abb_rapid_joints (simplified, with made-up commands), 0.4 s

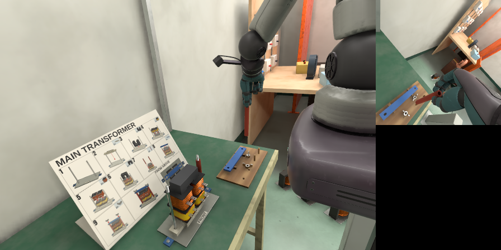R joints 71 22 48 135 86 -40 -54, 347 -226 282, 1 -1 -100, 31 -95 1, 7, tips 15 37 125, 23 59 125, 6 58 126, -10 42 56, -22 41 51. Torso joints 840. Base. Camera 111 461 539, 55 -73 -42, -82 -55 -12
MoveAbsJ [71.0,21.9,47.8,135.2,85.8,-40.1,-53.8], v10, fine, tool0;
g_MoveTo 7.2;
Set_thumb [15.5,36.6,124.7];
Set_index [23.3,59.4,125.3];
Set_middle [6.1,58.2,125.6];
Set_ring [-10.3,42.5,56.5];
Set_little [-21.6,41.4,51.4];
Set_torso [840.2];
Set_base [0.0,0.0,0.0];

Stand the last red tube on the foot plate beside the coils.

MoveAbsJ [64.2,6.2,62.7,140.0,104.0,-34.1,-65.6], v300, fine, tool0;
g_MoveTo 0.0;
Set_thumb [15.5,48.6,120.7];
Set_index [23.3,55.4,123.8];
Set_middle [6.0,51.9,122.3];
Set_ring [-10.4,43.1,55.8];
Set_little [-21.0,41.0,51.7];
Set_base [0.1,0.0,0.0];
